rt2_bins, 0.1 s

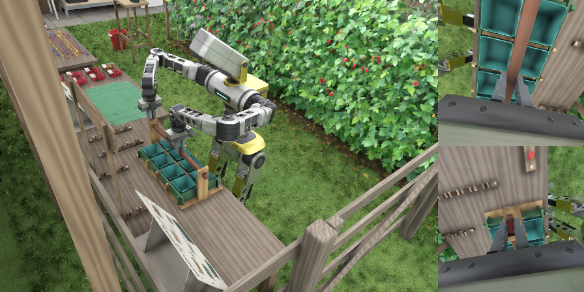R 360 -266 187, 1 0 -100, -100 4 -1, 14. L 371 15 170, 0 0 -100, 100 -4 0, 17. Base. Camera 993 1016 1105, -52 -60 -61, -78 63 4

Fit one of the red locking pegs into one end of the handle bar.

0 128 128 128 128 128 128 180 128 128 128 128 128 128 254 128 128 128
